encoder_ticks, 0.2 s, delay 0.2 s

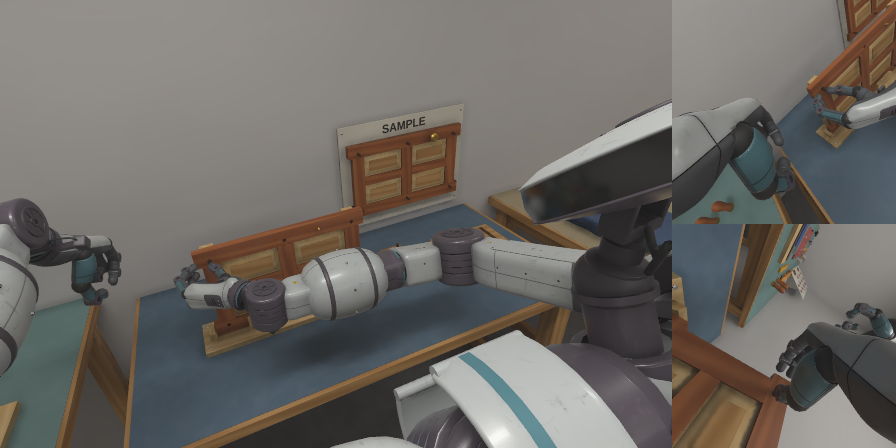R joints 100 -7 -88 84 -16 -53 -3, 778 436 1067, 100 0 0, 0 100 -1, 22, tips 21 38 152, 34 79 154, 9 80 154. L joints 148 83 -109 89 100 -65 -12, 696 618 1136, 1 0 -100, -96 29 -1, 12, tips 24 -36 133, 26 -81 135, 9 -55 93. Torso joints 429. Base. Camera -65 370 1610, 82 -28 -50, -37 -93 -9
3182,1972,1048,2999,1860,1447,2014,22,21,38,152,34,79,154,9,80,154,3736,2992,808,3065,3190,1314,1914,12,24,-36,133,26,-81,135,9,-55,93,429,0,0,2048

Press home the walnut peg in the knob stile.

3181,1977,1051,3030,1866,1430,1999,27,21,33,154,34,80,155,9,80,154,3737,2994,809,3068,3189,1313,1915,11,24,-36,133,25,-81,135,9,-55,93,429,0,0,2048
